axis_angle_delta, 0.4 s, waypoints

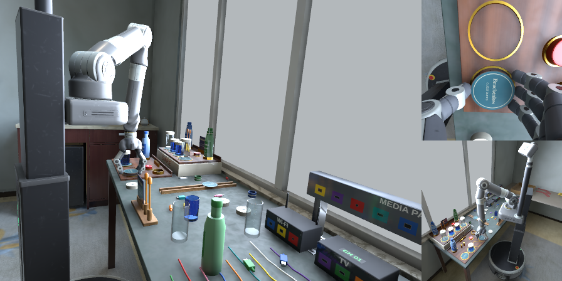R 321 260 38, 2 -1 -100, 97 -23 2, 75, tips 0 -48 176, 30 43 178, 0 51 178, -30 43 178. Base. Camera -201 -937 421, 66 73 -15, 75 -66 8

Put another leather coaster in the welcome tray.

position: -0.1 0.0 -0.1; rotation: -0.97 -0.16 -0.17 0.3; gripper: 8.0; thumb: 0.0 -0.3 0.0; index: 0.0 0.4 0.0; middle: 0.0 0.3 0.0; ring: 0.0 0.4 0.0
base: 0.0 0.0 0.0
